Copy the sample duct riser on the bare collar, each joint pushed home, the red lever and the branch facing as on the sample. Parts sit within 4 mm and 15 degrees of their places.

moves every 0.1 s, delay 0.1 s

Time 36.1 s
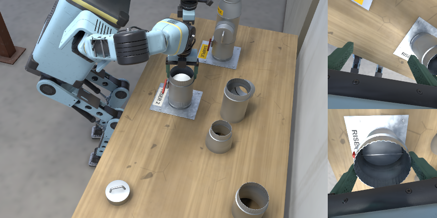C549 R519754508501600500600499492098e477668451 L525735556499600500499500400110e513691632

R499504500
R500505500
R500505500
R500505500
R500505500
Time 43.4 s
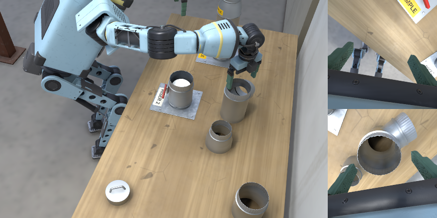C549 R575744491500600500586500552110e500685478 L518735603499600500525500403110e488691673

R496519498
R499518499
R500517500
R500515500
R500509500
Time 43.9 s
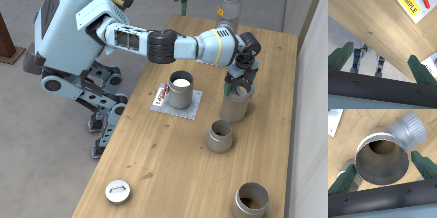C549 R574754491500600499586500552110e500688476 L518735603499600500525500403110e488691673

R500503500
hold
R500499500500500500475
R500500500
hold
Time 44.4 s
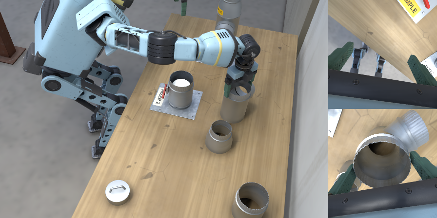C549 R574755491500600499586500552100e500689476 L518735603499600500525500403110e488691673

hold
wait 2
R500492500500502500500
R500484500500504500500
R500479501500510499500
R499478501500515499500
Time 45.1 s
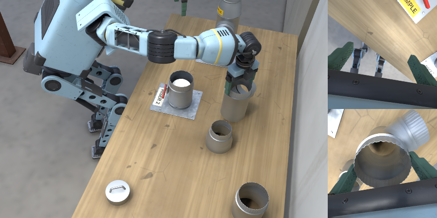C549 R574751491500600499588501548099e500688476 L518735603499600500525500403110e488691673

R499479500501518500500
R499479500501519500500
R499480501500519500500
R498480501500518500500
R496481501500518500500
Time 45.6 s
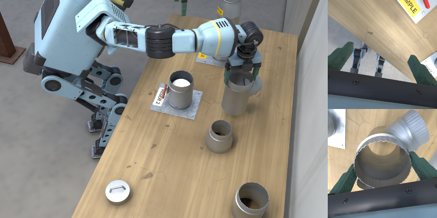C549 R574741491500600500599500515099e498683477 L518735603499600500525500403110e488691673

R495480502500518499500
R493481503500518499500
R492481503500518500500
R490483503501519500500
R489484503501519500500
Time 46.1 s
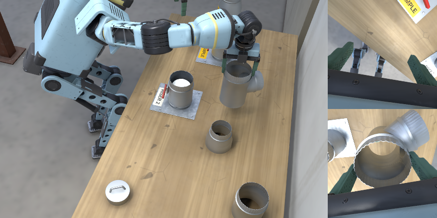C549 R570731492500600499598500481099e496679477 L518735603499600500525500403110e488691673

R487486503500518500500
R487486504500518500500
R486486505500518500500
R485487505500518500500
R485488504500519500500
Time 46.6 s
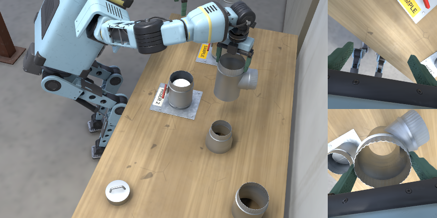C549 R563724494500600500586500448099e490675474 L518735603499600500525500403110e488691673

R486487504500519500500
R485487505500518500500
R485488505500518500500
R485489505501519499500e490501492
R484490505501519499500
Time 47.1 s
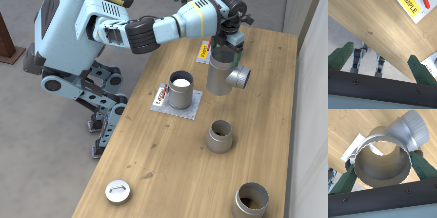C549 R555718497500600499563500422099e485672471 L518735603499600500525500403110e488691673

R483491505500518500500
R483492505500518500500
R483493505500518500500
R482494505500518500500
R482495506500519500500
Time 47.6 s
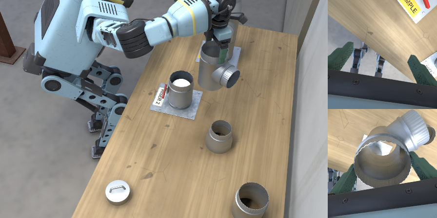C549 R546714499500600500532499405099e479673467 L518735603499600500525500403110e488691673

R482496506501519500500
R482497506500518500500
R481497505500518500500
R481497505500519500500
R482498506500519500500
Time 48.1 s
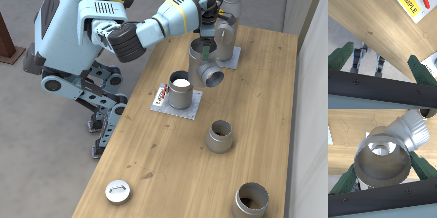C549 R536713502500600500498500400099e473673463 L518735603499600500525500403110e488691673

R482498506500518500500
R482499506500518500500
R482499506500518500500
R482500506500518500500
R481501505500519500500
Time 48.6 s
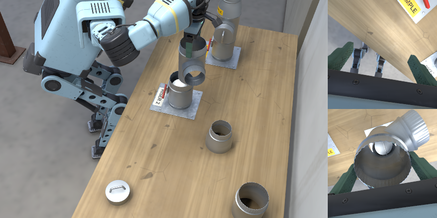C549 R527713505500600499464500407099e468675460 L518735603499600500525500403110e488691673

R483503505500518500500
R488506504501516500500
R493508502501513500500
R497505501500508501500
hold
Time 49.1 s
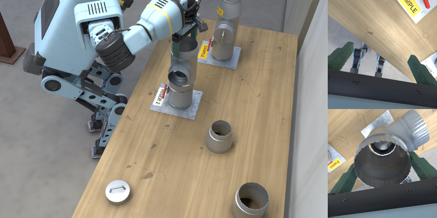C549 R520716507500600500439500421099e464678457 L518735603499600500525500403110e488691673

hold
R499499500
hold
hold
R499501500
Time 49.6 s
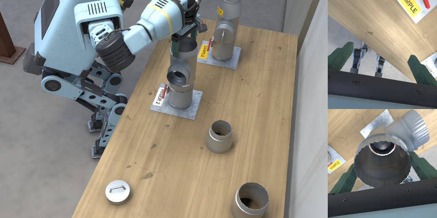C549 R520716507500600500438500422099e464678457 L518735603499600500525500403110e488691673

R499503501
R498505501
R498505501500500501500
R498505501501500501500
R499504501
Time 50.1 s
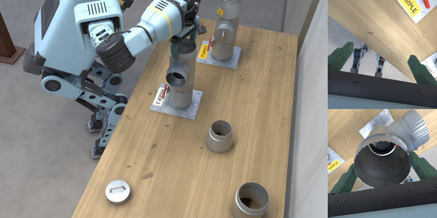C549 R519719508499600500438499422099e464679457 L518735603499600500525500403110e488691673

R500504500
R500505500
R500505500
R500505500
R499505500
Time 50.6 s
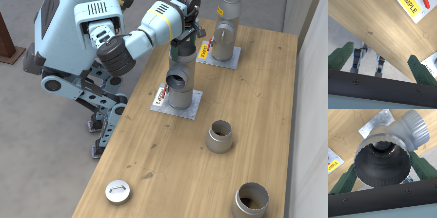C549 R519722508499600501438500422099e465681456 L518735603499600500525500403110e488691673

R499505500
R500504500
R500504500
R500505500e502507498
R500505500
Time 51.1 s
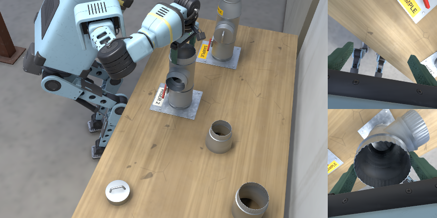C549 R519725508499600501438500422099e465683455 L518735603499600500525500403110e488691673

R500505500
R499505500
R499505500
R500499500
hold
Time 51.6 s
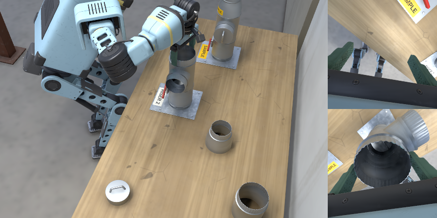C549 R519727508499600501438500422099e466686454 L518735603499600500525500403110e488691673

hold
hold
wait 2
R500500500500500500510
hold
hold
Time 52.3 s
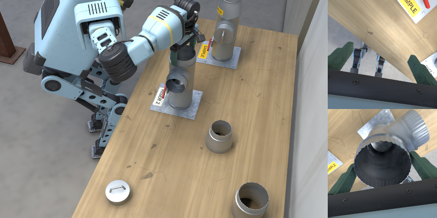C549 R519727508499600501438500422109e466686454 L518735603499600500525500403110e488691673

hold
R499500499
R499489499
R501474499
R509469488
R519475472
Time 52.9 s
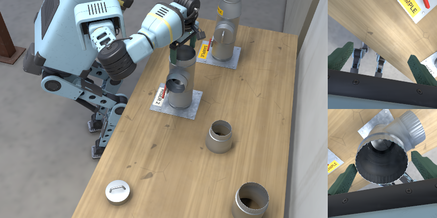C549 R519721507499600501438500422109e465682455 L518735603499600500525500403110e488691673

R527487460
R530497455499500500500e501494503
R531505455e503495503
R530509455e507500502
R528520458499500499500
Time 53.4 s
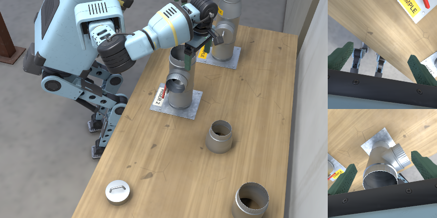C549 R533715488499600501438500422109e465679457 L518735603499600500524500403110e488691673

R526530461
R524538466
R521542470
R519544472
R519546472499500499500
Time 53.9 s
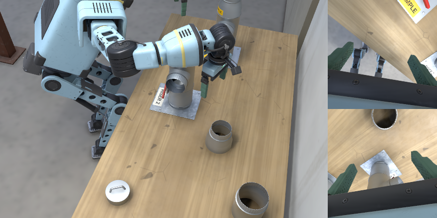C549 R546731469499600501438500422109e471684457 L518735603499600500525500403110e488691673

R519546473
R519546474
R516542479
R511537484499500499500
R506524491
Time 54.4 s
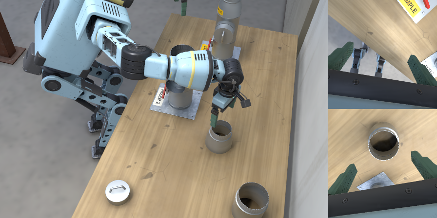C549 R555754455499600500437500422109e480690460 L518735603499600500525500403110e488690673

R503510497
R501502500
hold
hold
R500500500
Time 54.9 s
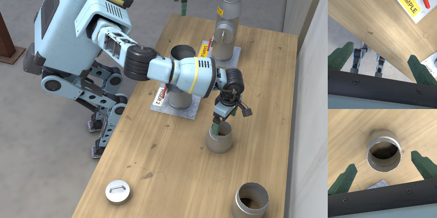C549 R557761453500600500437500422109e482691460 L518735603499600500525500403110e488690673

R499503500
R497512500
R496519500
R497521500
R499519500
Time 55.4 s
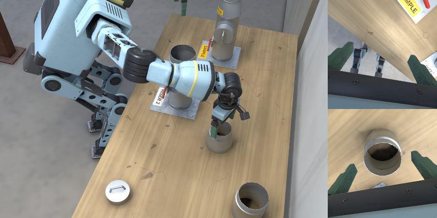C549 R556766453500600500437500422109e482693460 L518735603499600500525500403110e488691673

R500517500
R501514500
hold
hold
R500500500501500499460
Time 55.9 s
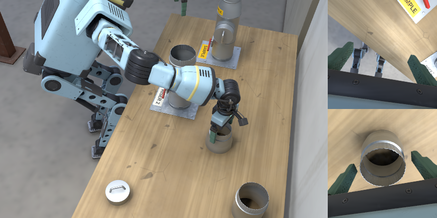C549 R556773453500600500437500422109e483695460 L518735603499600500525500403110e488691673

R499500500501500499460
R500500500500500500460
R500500500500500500472
R500500500500500500500
hold
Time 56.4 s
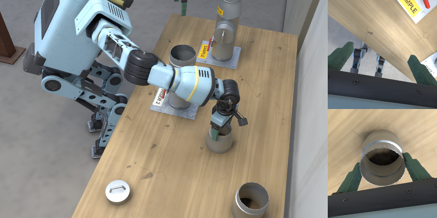C549 R556773453501600500437501422079e482695460 L518735603499600500525500403110e488691673

hold
hold
R500489501500501500500
R499476502500503500500
R495462507500507500500
R491454511500510500500
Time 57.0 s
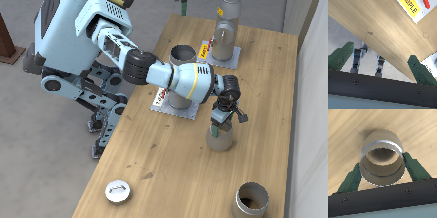C549 R556766453501600500435501424079e481694459 L518735603499600500525500403110e488691673

R488451516500511500500
R486452519500512501500
R486452520500512501500
R486452520500512501500
R486452520500512500500
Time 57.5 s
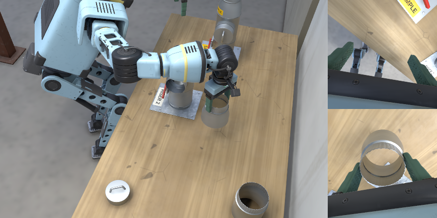C549 R549741463500600500420500439079e473689456 L518735603499600500525500403110e488691673

R486451520500512500500e491477505
R486451521501512500500
R486452521501512500500
R486453521500512500500
R485453522500512501500
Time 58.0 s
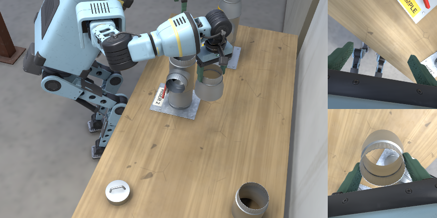C549 R542715473501600500409501459079e468678458 L518735603499600500525500403110e488691673

R483456525500512501500e490469514
R481462529500511500500e486468515
R477474535500511500500e483476511
R473486540501512500500e483484507
R471494543501512500500
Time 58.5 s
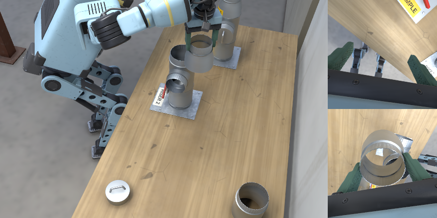C549 R531696489500600499402500480079e462663465 L518735603499600500525500403110e488691673

R471499543501511500500
R476506535501510500500
R484511524501508500500
R493510512
R498504504500501501500
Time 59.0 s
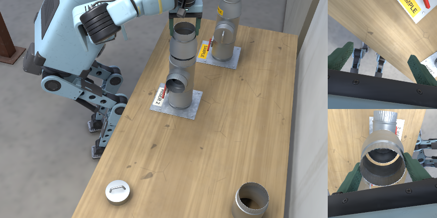C549 R518698506500600500400500498079e454658467 L518735603499600500525500403110e488691673

hold
hold
R500501500
R501503501
R501505502500500499500
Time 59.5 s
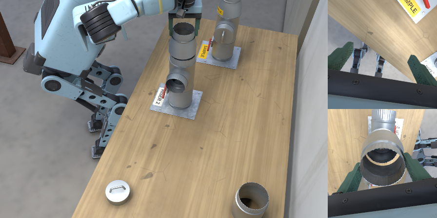C549 R518699507500600500400499498079e454658467 L518735603499600500525500403110e488691673

R501505502
R501504501
R501505500499500500500
R500506500
R500505500
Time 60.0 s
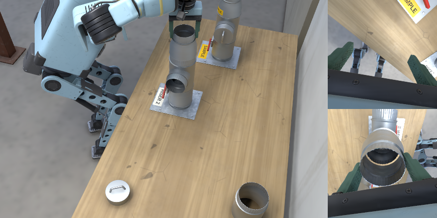C549 R519702508500600499400500498079e455659467 L518735603499600500525500403110e488691673

R500505500
R500505500
R500505500
R500505500
R500506500
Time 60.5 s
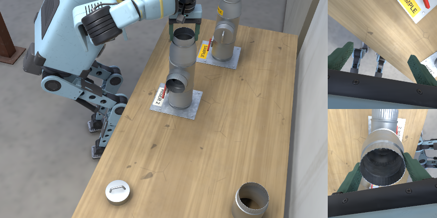C549 R519705508500600499400500498079e455660466 L518735603499600500525500403110e488691673

R500506500
R500505500
R500505500
R500505500
R500505500
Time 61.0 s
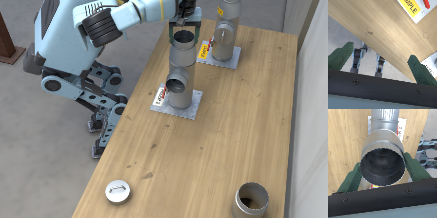C549 R519708508500600499400500498079e455661465 L518735603499600500525500403110e488691673

R500505500
R500505500
R500500500
hold
hold
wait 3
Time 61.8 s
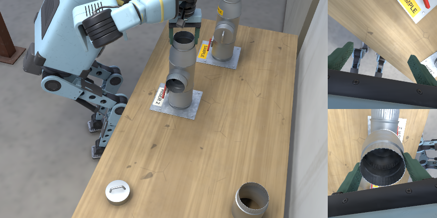C549 R519709508500600499400500498079e456661465 L518735603499600500525500403110e488691673

R500500500500500500531
hold
hold
hold
hold
hold
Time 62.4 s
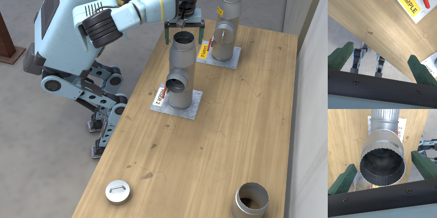C549 R519709508500600499400500498110e456661465 L518735603499600500525500403110e488691673

R500495500
R499480500500501500500
R496469494500503500500
R487472476500508500500
R479482459500512500500
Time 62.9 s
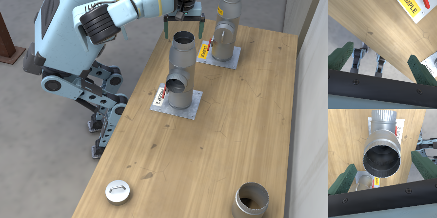C549 R518700505500600499400500501110e454659466 L518735603499600500525500403110e488691673

R475492451500514500500e464514486
R474500450500514500500e458508493
R473506450500514500500e455504499
R473512450500515500500e459508499
R474520451500515501500
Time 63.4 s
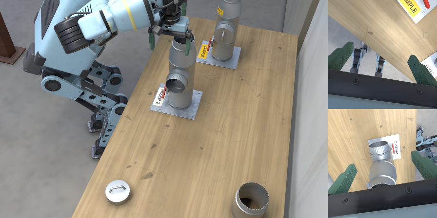C549 R505699480501600500404501526110e435664461 L518735603499600500525500403110e488691673

R476527454499514501500
R478532457499514500500
R478534460499514500500e474517498
R478536460499514501500e477519497
R479536460500514501500
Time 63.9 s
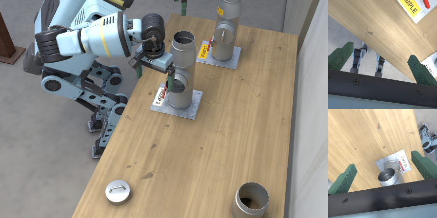C549 R493714457500600500414500550110e418673459 L518735603499600500525500403110e488691673

R479536461500515500500
R479535461499514500500
R479535461499514500500
R480535461500514500500
R479535461500514500500
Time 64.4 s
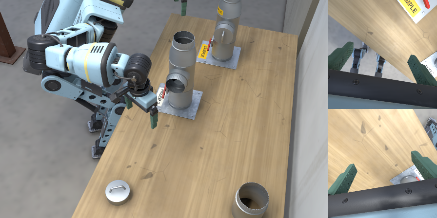C549 R482733436500600500430500571110e409680459 L518735603499600500525500403110e488691673

R479535461499514500500
R479535461499514500500e498514496
R480535462499514500500e500516494
R480535461499514500500
R480536462500514500500
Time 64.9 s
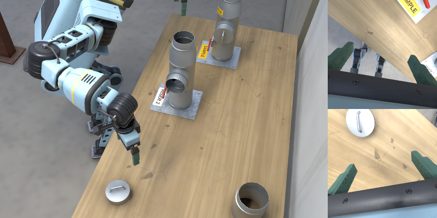C549 R472753414500600500451500587110e407687457 L518735603499600500525500403110e488691673

R480536462500513500500e511512492
R481535464499513500500
R485533472499512500500
R491527481500509500500
R496515491
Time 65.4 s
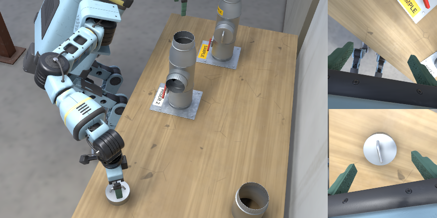C549 R462771397500600501473499596110e412695453 L518735603499600500524500403110e488691673

R499504497499501500500
hold
hold
R502513502
R503526504500499500500
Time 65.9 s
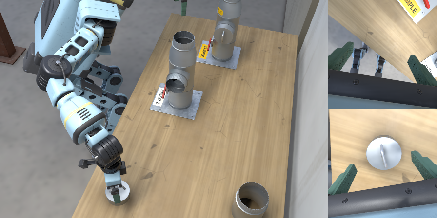C549 R462774395500600500475500597110e414697452 L518735603499600500525500403110e488691673

R503530503
R500527501500499500500
R499524500
R500519500
R500511500
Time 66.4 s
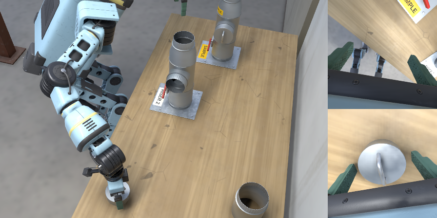C549 R462789396500600500474500596110e416702450 L518735603499600500525500403110e488691673

hold
hold
R500500500499500500463
R500500500
R500500500500500500500
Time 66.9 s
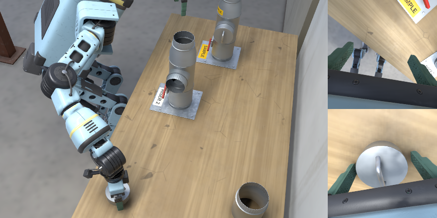C549 R463790396500600499474501596100e416703450 L518735603499600500525500403110e488691673

hold
hold
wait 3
R501489500
R502478501501499499500
R504472506505497495500
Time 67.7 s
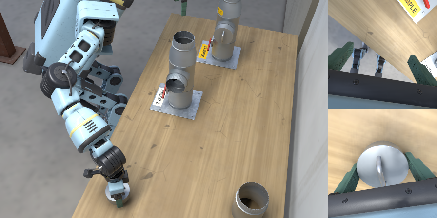C549 R463789396500600500474500596087e416702450 L518735603499600500525500403110e488691673

R507471511508494491500
R512473517511492489500
R515477521512492488500
R518482524512492488500
R518485526512492488500
